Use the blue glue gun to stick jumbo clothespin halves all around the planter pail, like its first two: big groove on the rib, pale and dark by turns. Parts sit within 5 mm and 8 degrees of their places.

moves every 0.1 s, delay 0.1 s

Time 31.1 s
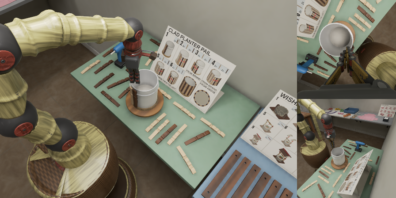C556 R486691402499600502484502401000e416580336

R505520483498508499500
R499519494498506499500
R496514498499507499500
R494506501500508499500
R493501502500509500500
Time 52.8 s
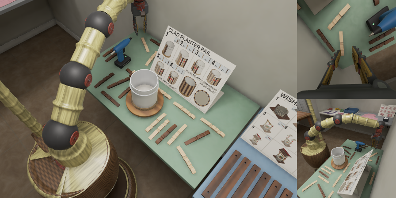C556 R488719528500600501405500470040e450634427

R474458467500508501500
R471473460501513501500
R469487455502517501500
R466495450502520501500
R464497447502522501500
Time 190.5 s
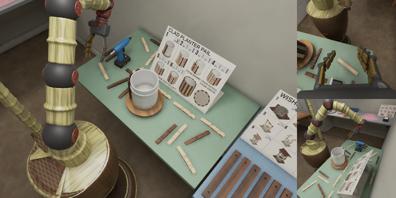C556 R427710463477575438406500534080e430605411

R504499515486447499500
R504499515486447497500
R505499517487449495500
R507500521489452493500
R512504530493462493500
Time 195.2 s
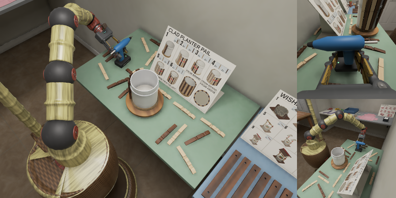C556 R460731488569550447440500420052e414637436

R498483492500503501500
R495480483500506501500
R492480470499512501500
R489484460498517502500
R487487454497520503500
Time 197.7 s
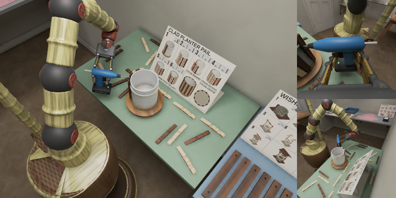C556 R441712422484549414402482509052e434605408

R515500493
R513499494
R510499496
R505499497
hold
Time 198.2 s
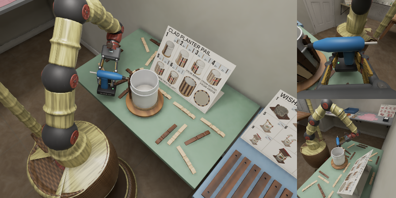C556 R447713420484549414402482509052e437605408

hold
R500498499501500500496
hold
R500497499500500500500
hold
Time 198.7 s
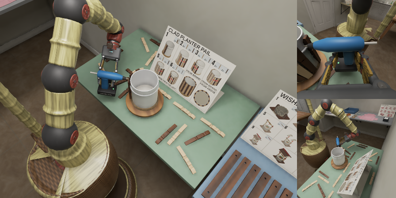C556 R447713420484549415402482509049e438605407

R500499499
R500502498
R500505498
R500507499
R500508499
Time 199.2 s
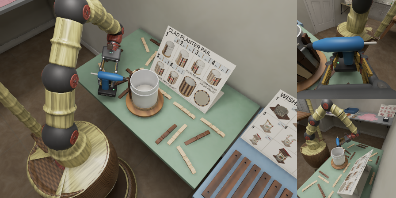C556 R447715420484549414402482509048e438605408

R500509499
R500509498
R500508499
R500506499500500500505
R500503499
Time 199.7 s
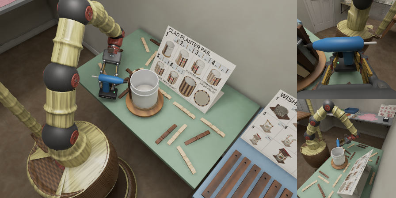C556 R447720420484549414402482509048e439608411

hold
hold
hold
hold
hold
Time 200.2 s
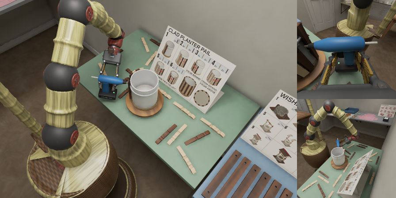C556 R447722420484549414402482509054e439609412

hold
R496495499
R493492500
R490489507501497499500
R490489517500493499500
R497493534500486498500
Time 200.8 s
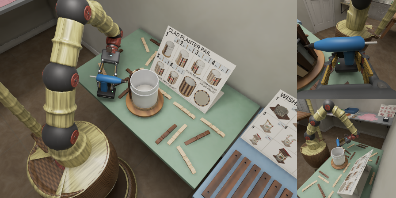C556 R445720421485549414402483507054e437608411

R507500548500480496500
R514505557501475495500
R517507560501473496500
R518506561502473496500
R518506561502473495500
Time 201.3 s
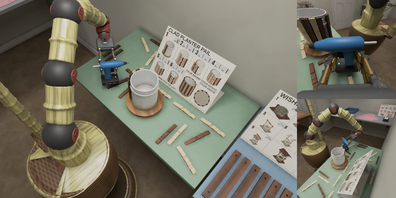C556 R448720447520550415405489472054e426619424

R518506562503472495500
R517506561503472496500
R515507556503475497500
R513509547503478497500
R510512531503485498500
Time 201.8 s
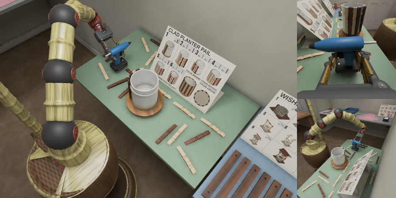C556 R457725479558550436427497432054e416633434

R506512515502492499500
R503510504501496500500
R501507501501498500526
hold
hold
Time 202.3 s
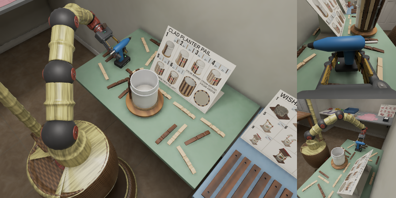C556 R459730488568550446438500422054e414638436

R501500498
hold
hold
hold
hold
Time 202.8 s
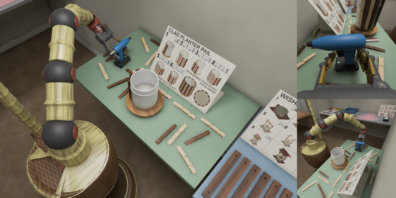C556 R459731488568550446438500421078e414638437

hold
hold
R496496501
R492493505
R485488510
R480485514
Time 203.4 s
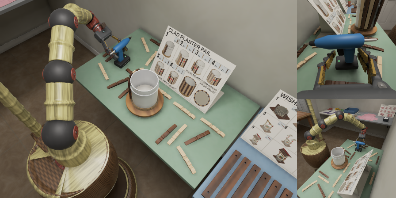C556 R457730490568550446438500421080e413639437

R474481518
R470480519502501502460
R468485511507505509460
R469492499514509516460
R472501484521513522500
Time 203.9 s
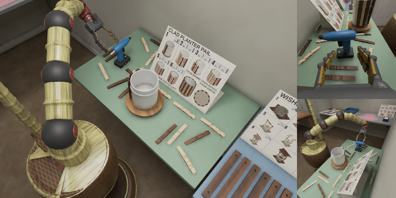C556 R442723498561558447435500424080e408641438

R474508475527516526500
R475512471530517527460
R476513472531517525463
R477515475529516522500
R481519480525513518500
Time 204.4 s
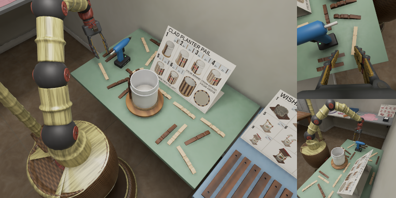C556 R429729486518595475417502445052e416610416

R488521485518509513500
R495518491510505507500
R499512495
R500506497
hold
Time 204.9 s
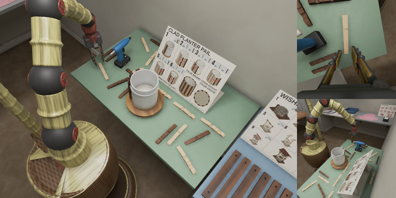C556 R424737482502600496411500455036e419600404

hold
hold
hold
R500502500500500500496
R501507500
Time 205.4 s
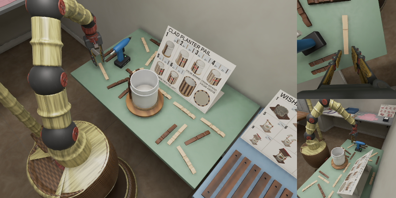C556 R425738481502600496411500455036e420600404

R501511500
R501511500
R500508499
R500505498
R500502498
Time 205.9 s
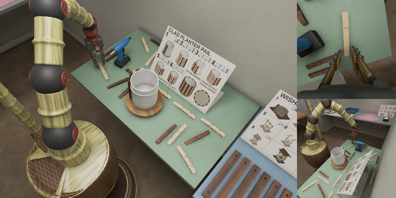C556 R425744482502600496411500455032e420603407

hold
hold
R500498499500500500484
hold
hold
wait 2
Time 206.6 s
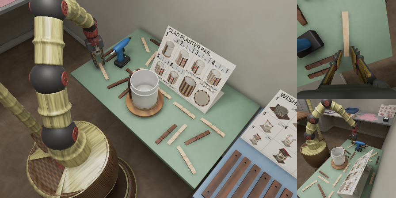C556 R425744482502600496411500455028e420603408

hold
hold
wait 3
R500493498
R502487496499499499500
R507481488494496496500
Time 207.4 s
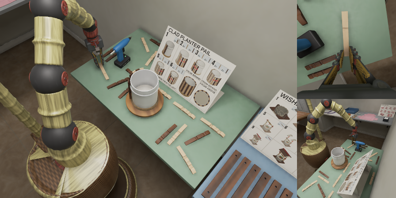C556 R425744482502600495411500455018e420603407

R512481478488492493500
R519486466481487488500
R525492457475484483500
R529495453473482479500
R530495453474481477500
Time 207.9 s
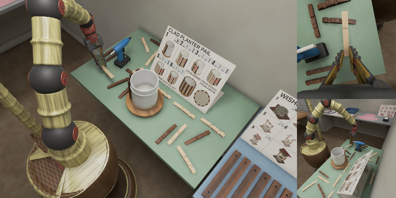C556 R432737469520594473420500440018e417603408

R530495453476481475500
R530495453478481473500
R530495453479481471500
R529494454481481470500
R529495454483481469500
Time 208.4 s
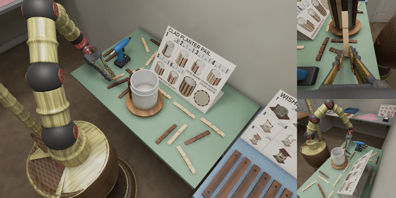C556 R448736445568558455444500417018e408611414

R529495455486481469500
R529495460489483472500
R528496467492487477500
R523497477495492485500
R516498487498496492500
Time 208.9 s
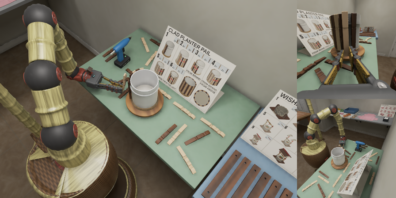C556 R463734424596508472472500404018e401626422

R508498494
hold
hold
hold
hold
R502500497500499500500
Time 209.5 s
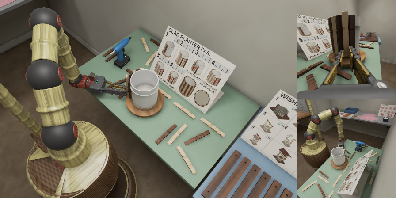C556 R467733421597500475475500403018e402630424

R503501496
R504501495499499499500
R504500496499499499500
R505500496
R504499497
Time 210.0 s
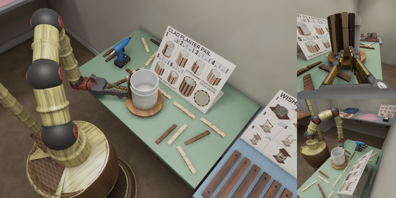C556 R469734420597499477477499403018e403631425

hold
R501498499
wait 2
R501499498
hold
R501498498
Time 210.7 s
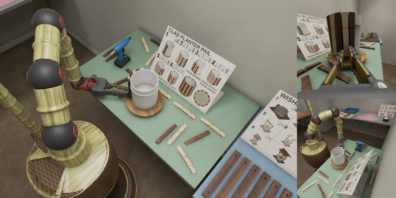C556 R470735419597499477477499403018e404631425

R501498499
hold
R501499499
R500499499
hold
hold
hold
hold
hold
hold
R501498499
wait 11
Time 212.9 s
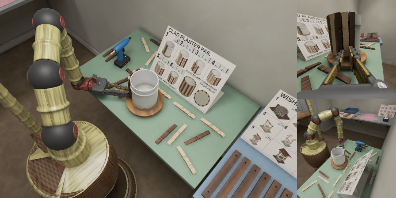C556 R471734419597499477477499403018e405631425

hold
hold
R500499498500499500509
hold
hold
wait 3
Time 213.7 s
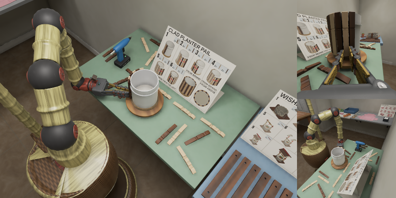C556 R471735419597499477477499403019e405631425

R500498499
hold
R499498499
R496499500
R490499501
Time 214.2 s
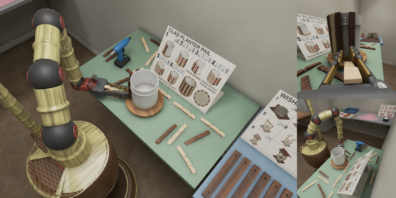C556 R471735419597499477477499403028e404631425

R481499503
R476498504
R478498504
R486499502
R494499500
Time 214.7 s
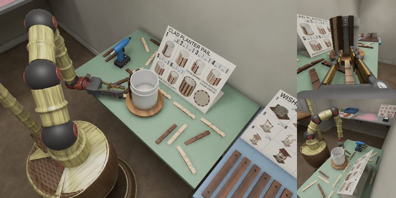C556 R461734421597499478478499403028e397631424

hold
hold
hold
R497494499
R494490500501500501512
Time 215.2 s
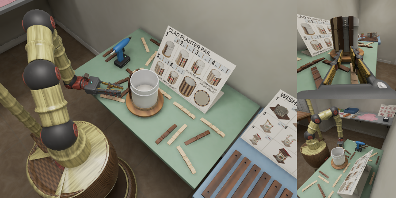C556 R460735422597499477477499403028e396631424

R490486501502500507500
R486484502504501516500
R484487503507501528500
R483493503509501538500
R482497503510501545500
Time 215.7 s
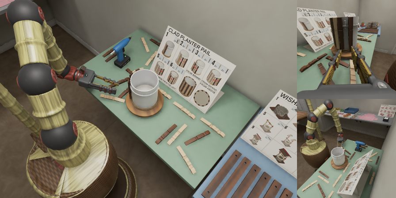C556 R453729423593529478477500403040e396613411

R481498504511501549500
R480498505511501549500
R480497505511501547500
R482497505509500539500
R487496505507500529500
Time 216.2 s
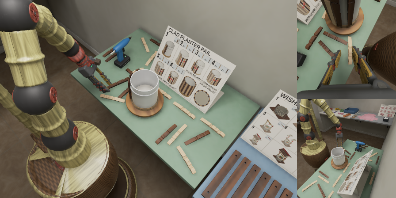C556 R443728426540591490477500403040e415584372

R492498503504500517500
R497498501502501508500
hold
hold
hold
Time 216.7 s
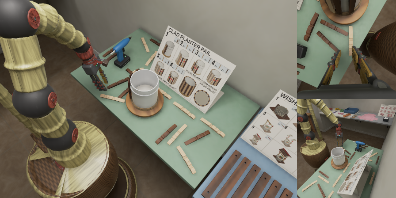C556 R440728427520598495477500403040e419580363

hold
R497503497501500503500
R493509496501500506500
R488515493502501510500
R485519492503502512500
R487517492504502511500
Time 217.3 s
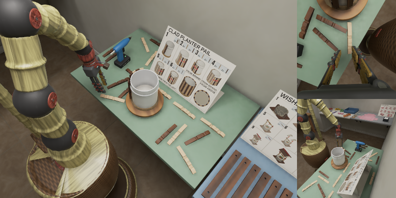C556 R437732426512599496476499403040e420581364

R491511494503501508500
R495504497502501505500
hold
R500499498
hold
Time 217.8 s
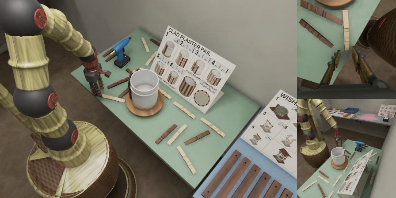C556 R433737424500600500474500403040e422582366

R500499499500500500490
R500503499
R500509499
R500514499500499500500
R500516499
